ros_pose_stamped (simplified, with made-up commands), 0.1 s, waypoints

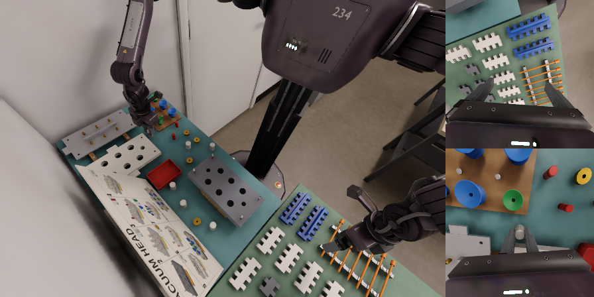R 362 -445 33, 0 0 -100, 0 100 0, 20. L 401 329 182, 0 0 -100, -82 58 0, 110. Base. Camera 690 57 740, -51 -23 -83, -53 84 9
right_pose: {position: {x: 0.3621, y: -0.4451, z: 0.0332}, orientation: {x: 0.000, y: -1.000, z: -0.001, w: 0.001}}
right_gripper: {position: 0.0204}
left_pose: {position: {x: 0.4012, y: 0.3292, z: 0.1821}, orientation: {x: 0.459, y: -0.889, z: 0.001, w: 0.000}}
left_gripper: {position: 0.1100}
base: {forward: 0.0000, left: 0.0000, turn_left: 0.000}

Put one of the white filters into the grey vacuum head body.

right_pose: {position: {x: 0.3618, y: -0.4438, z: 0.0473}, orientation: {x: 0.000, y: -1.000, z: -0.004, w: 0.001}}
right_gripper: {position: 0.0000}
left_pose: {position: {x: 0.4017, y: 0.3287, z: 0.1821}, orientation: {x: 0.459, y: -0.889, z: 0.001, w: 0.000}}
base: {forward: -0.0003, left: 0.0003, turn_left: 0.000}
